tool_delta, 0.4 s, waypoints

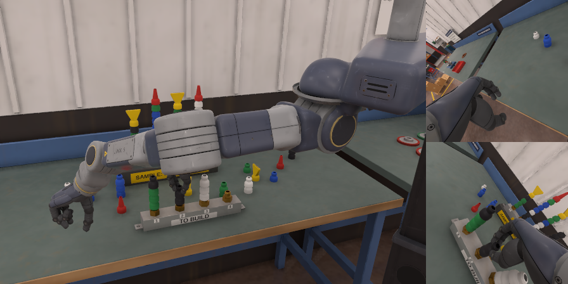R -88 589 999, -2 98 17, -74 -13 66, 13, tips 15 31 124, 24 59 125, 6 60 125, -10 43 56, -22 42 51. L -322 562 772, 0 100 0, 95 0 -32, 38, tips 14 -21 124, 24 -73 125, 6 -74 125, -10 -41 66, -21 -39 60. Base. Camera 1555, 1 40 92, 100 -2 0

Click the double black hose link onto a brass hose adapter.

R499494521502499500487t502519494i498490496m500489495r500500500l501499501 L500499501500500500501t500500500i500500500m500500500l500500500 B500500500
